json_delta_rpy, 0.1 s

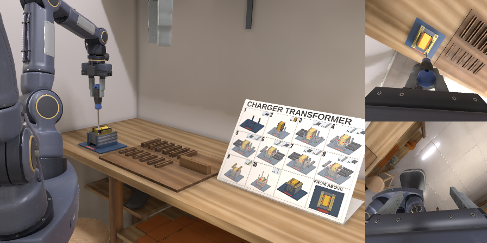R 346 -279 481, 0 0 -100, 0 -100 0, 110. L 221 561 239, -1 -3 -100, 88 -48 0, 31. Base. Camera 260 -889 493, 20 95 -25, 98 -20 3

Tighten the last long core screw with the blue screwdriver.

{"left": {"position": {"x": 0.1, "y": -0.1, "z": 0.0}, "rotation": {"roll": 0.1, "pitch": 0.0, "yaw": -12.1}, "grip": 0.20}}
